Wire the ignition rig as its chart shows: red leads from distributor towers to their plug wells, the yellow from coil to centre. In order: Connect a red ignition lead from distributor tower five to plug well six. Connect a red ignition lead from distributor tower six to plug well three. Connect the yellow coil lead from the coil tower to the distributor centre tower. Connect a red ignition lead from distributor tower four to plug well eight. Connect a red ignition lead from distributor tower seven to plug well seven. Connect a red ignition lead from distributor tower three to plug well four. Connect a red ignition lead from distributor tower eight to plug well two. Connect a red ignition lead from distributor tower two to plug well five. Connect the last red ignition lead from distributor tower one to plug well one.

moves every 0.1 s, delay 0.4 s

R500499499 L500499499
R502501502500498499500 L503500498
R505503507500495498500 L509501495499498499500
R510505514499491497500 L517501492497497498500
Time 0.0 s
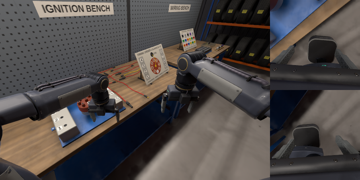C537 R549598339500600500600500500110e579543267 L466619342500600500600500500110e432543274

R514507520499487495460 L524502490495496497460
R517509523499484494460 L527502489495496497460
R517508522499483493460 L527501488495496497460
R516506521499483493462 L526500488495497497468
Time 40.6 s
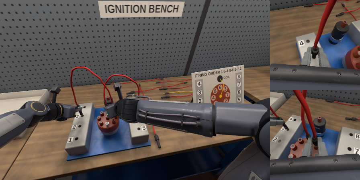C537 R473603352454560566582500558014e566542278 L427611356518565574597500476018e425543241

R501502499501500500500 L501505498
R500503499 L501505499
R500503499 L500505499
R501503499 L500505499
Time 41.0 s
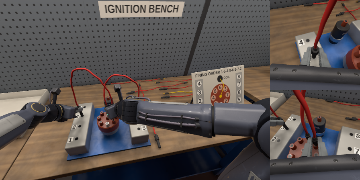C537 R474605352454559566582500558014e565542278 L427613356519564574597499476019e425543242

R501503498 L501505498
R501504499 L501505498
R501505499 L501506498
R501506499499500499500 L501506499
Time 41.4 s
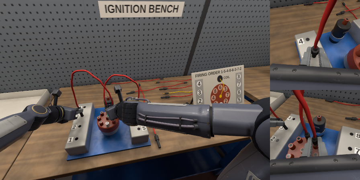C537 R474606352454559567582499558014e565542279 L427615356518564574597499476019e424543243

R501507500 L501506499
R501506500 L501506498
R501507500 L501508498
R501506499 L501508499
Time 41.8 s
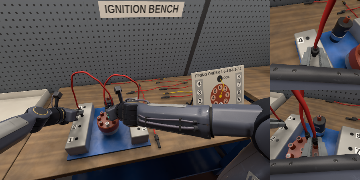C537 R474606352453558567582499558014e564542278 L427618356518564575597500476019e424543244

R501507500 L501508499
R501509500 L501509499
R501510500 L501511499
R501511500 L501513499
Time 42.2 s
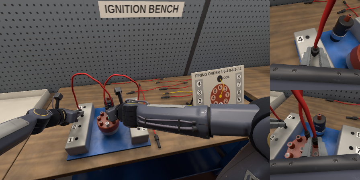C537 R474608352453558567582499558014e564542279 L427620356518564575597500476019e424543245

R501512500 L501515499
R501514500 L501517499
R501515500 L501518499
L501515499
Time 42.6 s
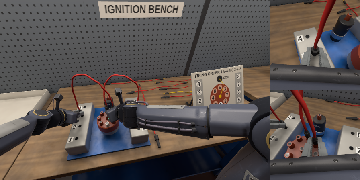C536 R473608353453557567582499558014e563542279 L427620357518563576597500476019e424543246

L501513498
L501511498
hold
R501512500 L501508498
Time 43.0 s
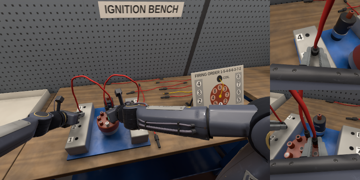C536 R473608353453556568582499558014e563542279 L427623357518563576597500476019e424543248

R501510500 L501506498
R501507500 L501504498
R501505500 L501502498
R501502500 L501500498
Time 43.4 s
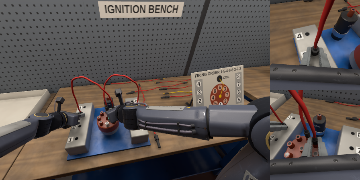C536 R473608353453556568581499558014e563542279 L427624357518563576597500477019e424543249

R501501500 L501499498
R501500499
hold
hold
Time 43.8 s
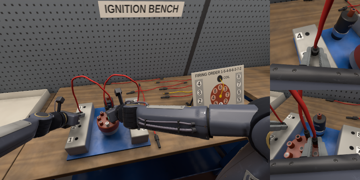C537 R474608352453558567582499558014e564542279 L427624357518563575597500476019e424543248

hold
R501500499
R501501499
R501503499
R501505499
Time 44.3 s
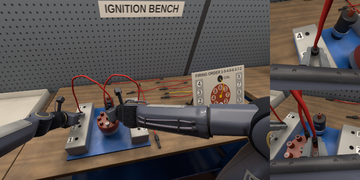C537 R474609352454559566582499558014e564542279 L427624356518564575597500476019e424543248

R501507499
R501509500499500499500
R501511500
R501513500
R501514500
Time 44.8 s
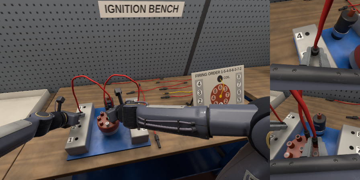C537 R474609352454558567582499558014e564542279 L427624356518564575597500476019e424543248

R501514499
hold
R501513500
R501510500
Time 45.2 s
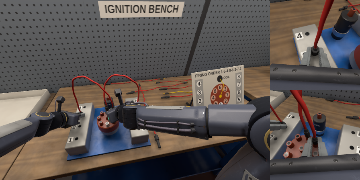C537 R473609352453557567581499558014e563542279 L427624357518564575597500477019e424543248

R501508500
R501505500
R501503499
R501500499
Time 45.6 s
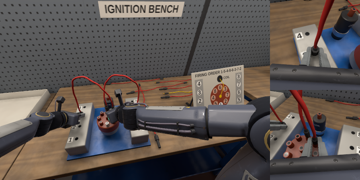C537 R473609352453557567582499558014e563542279 L427624357518564575597500477019e424543248

R501499499
hold
hold
R501499499500500500510 L500499498500500500510
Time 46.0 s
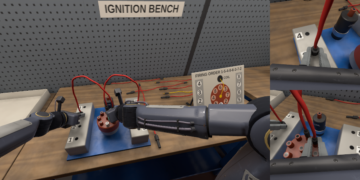C537 R474609352454559566582499558014e564542279 L427624356518564575597500476019e424543248

R501499499500500500509 L500499498500500500509
hold
hold
R501498499 L501498498
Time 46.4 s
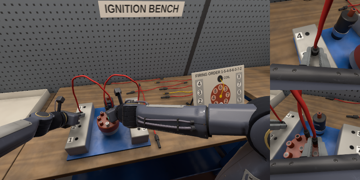C537 R474609352454560566582499558014e564542279 L427624356518564575597500476019e424543248

R503494496 L500494495
R506488491 L498488490
R511481484 L497479484
R514474480 L496473478
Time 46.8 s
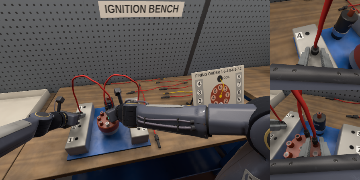C537 R474609352454560566582499558023e564543279 L427624356518564574597500476028e424543248

R516471478 L495470475
R516470477 L494468475
R516471477500501500500 L494470477e514504470
R517473477500503501500 L495472478
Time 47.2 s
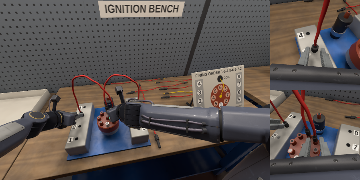C537 R477603348454559566582499558023e567542275 L426618351518564575597500476028e425543241

R520483477498506502500 L497479483
R524496478497510503520 L498486490
R530513481496514504500 L499495496
R535526485495517504500
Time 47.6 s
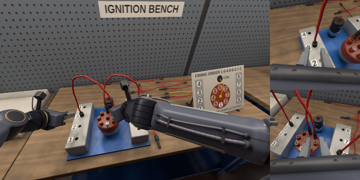C537 R484590338455559567583499556023e578541261 L423604340518564575597500477028e431546223

R540533490495518504500 L501500499
R543532495495518504500
R547528501494518504500
R548522506494518504500
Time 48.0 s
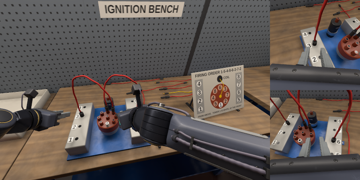C537 R494592330463560570590506543023e583542253 L423601338518564575597500476028e432547220

R550516511494519504500
R551509515494518503500
R552504519494518503500
R553501522494518503500
